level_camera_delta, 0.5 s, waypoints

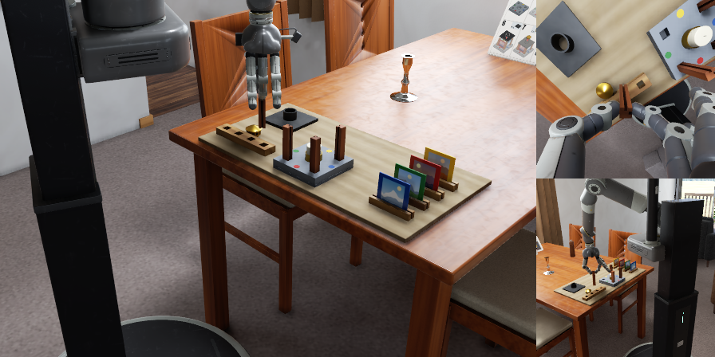R -20 597 1544, 0 100 -6, 8 -6 -99, 12, tips 0 -19 175, 30 100 174, 0 16 177, -30 104 173. Base. Camera 765, 0 49 87, 100 1 0

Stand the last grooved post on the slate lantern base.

R609501434500585500488t500513495i500497501m500481491r500504497 B500500500
